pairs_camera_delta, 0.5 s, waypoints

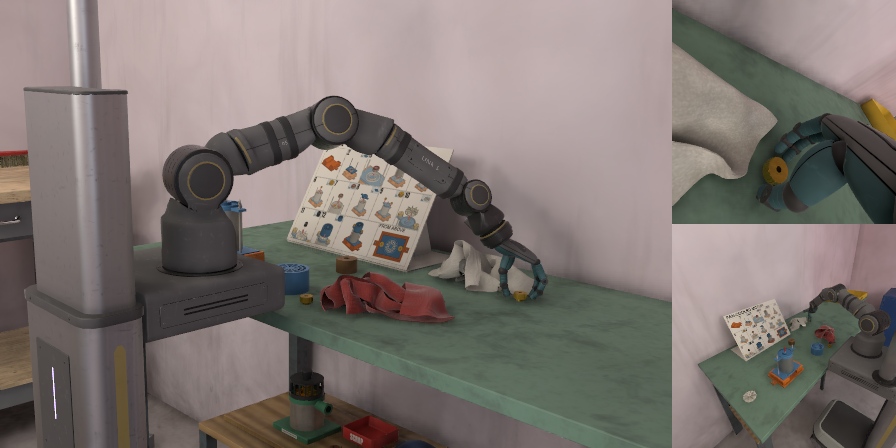R 364 135 1602, -1 98 20, 100 3 -9, 37, tips 13 14 104, 20 64 105, 6 64 105. Base. Camera 463, 1 -98 -20

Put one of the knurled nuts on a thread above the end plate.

position x=+0 y=+1 z=-1 grip=-13 thumb thumb_x=+0 thumb_y=+7 thumb_z=+0 index index_x=+0 index_y=-7 index_z=+0 middle middle_x=+0 middle_y=-7 middle_z=+0 | base forward=+0 left=+0 turn_left=+0.0
